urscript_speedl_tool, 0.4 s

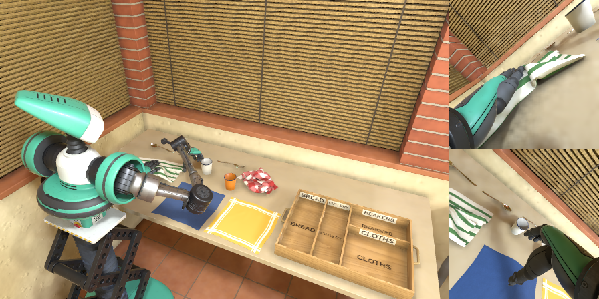R -192 949 1349, 0 100 1, 44 -1 90, 96, tips 15 -10 123, 21 104 125, 4 104 126, -13 105 122, -28 103 103. L -446 1135 1475, 23 85 47, -36 52 -77, 30, tips 56 -104 74, 27 -143 97, 4 -153 102, -18 -145 98, -40 -123 85. Base. Camera 1915, -1 54 84, 100 1 0

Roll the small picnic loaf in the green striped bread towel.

speedl(in_tool([0.000, 0.000, 0.000, 0.00, 0.00, 0.00]), a=5) # right
rq_move(1) # right
set_thumb([0.000, 0.000, 0.000]) # right
set_index([0.000, 0.000, 0.000]) # right
set_middle([0.000, 0.000, 0.000]) # right
set_ring([0.000, 0.000, 0.000]) # right
set_little([0.000, 0.000, 0.000]) # right
speedl(in_tool([-0.001, -0.012, -0.010, -0.02, 0.01, 0.00]), a=5) # left
rq_move(175) # left
set_thumb([0.000, 0.000, 0.000]) # left
set_index([0.000, 0.000, 0.000]) # left
set_middle([0.000, 0.000, 0.000]) # left
set_ring([0.000, 0.000, 0.000]) # left
set_little([0.000, 0.000, 0.000]) # left
set_base([0.000, 0.000, 0.000])
